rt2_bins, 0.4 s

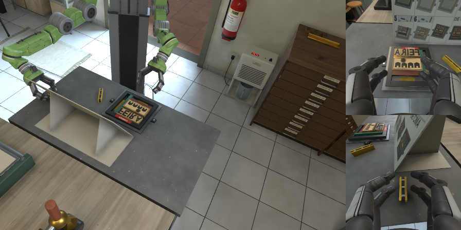R 639 -350 39, 47 69 -56, 83 -56 0, 31, tips 18 -24 146, 18 23 146, -18 24 146, -18 -24 147. L 643 130 138, 70 -40 -60, -50 -87 0, 74, tips 18 45 147, 18 -45 147, -18 -45 146, -18 45 147. Base. Camera 1597 84 1007, -66 14 -74, 6 99 14

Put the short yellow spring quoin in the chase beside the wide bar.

0 129 129 125 128 128 128 191 128 128 128 128 128 128 128 128 128 128 128 128 128 128 128 128 128 128 104 128 128 128 128 128 128 128 128 128 128 128 128 128 128 128
